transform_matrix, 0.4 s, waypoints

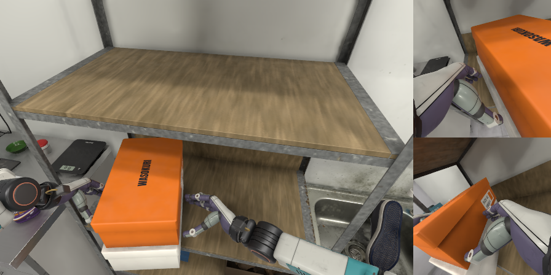R 483 23 153, 3 95 -31, 100 -1 6, 93, tips 16 -8 123, 21 104 119, 4 105 123, -13 106 120, -28 101 98. L 527 278 154, -9 -46 -89, -100 2 9, 93, tips 22 10 122, 22 -103 119, 4 -105 123, -12 -106 119, -28 -102 98. Camera 112 -5 720, 78 -5 -62, -6 -100 0
right matrix: -0.051 0.998 0.029 0.483 0.308 -0.011 0.951 0.023 0.950 0.057 -0.307 0.153; gripper: 0.093; thumb: 0.016 -0.008 0.123; index: 0.021 0.104 0.119; middle: 0.004 0.105 0.123; ring: -0.013 0.106 0.120; little: -0.028 0.101 0.098
left matrix: 0.027 -0.996 -0.087 0.527 -0.889 0.016 -0.457 0.278 0.456 0.090 -0.885 0.154; gripper: 0.093; thumb: 0.022 0.010 0.122; index: 0.022 -0.103 0.119; middle: 0.004 -0.105 0.123; ring: -0.012 -0.106 0.119; little: -0.028 -0.102 0.098

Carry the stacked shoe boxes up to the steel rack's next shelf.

right matrix: -0.219 0.954 0.204 0.523 0.628 -0.022 0.778 0.025 0.747 0.298 -0.594 0.068; thumb: 0.015 -0.010 0.122; index: 0.021 0.104 0.120; middle: 0.005 0.105 0.123; little: -0.028 0.102 0.099
left matrix: -0.028 -1.000 0.008 0.536 -0.836 0.019 -0.548 0.272 0.548 -0.021 -0.836 0.075; thumb: 0.016 0.010 0.122; index: 0.021 -0.104 0.119; ring: -0.013 -0.106 0.119; little: -0.028 -0.101 0.098
